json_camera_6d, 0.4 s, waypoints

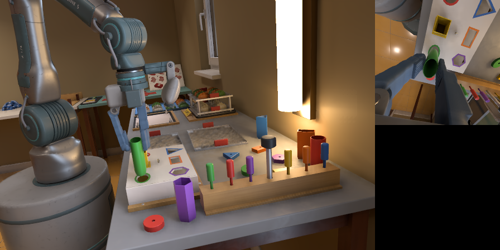R -108 46 633, 11 96 27, 98 -16 14, 28. Base. Camera 336, -11 -96 -26
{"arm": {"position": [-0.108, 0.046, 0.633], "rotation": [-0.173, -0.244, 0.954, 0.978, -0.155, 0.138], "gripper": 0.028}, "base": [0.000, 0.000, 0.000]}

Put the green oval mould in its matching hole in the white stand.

{"arm": {"position": [-0.108, 0.051, 0.636], "rotation": [-0.173, -0.244, 0.954, 0.978, -0.156, 0.138], "gripper": 0.022}, "base": [0.000, 0.000, 0.000]}
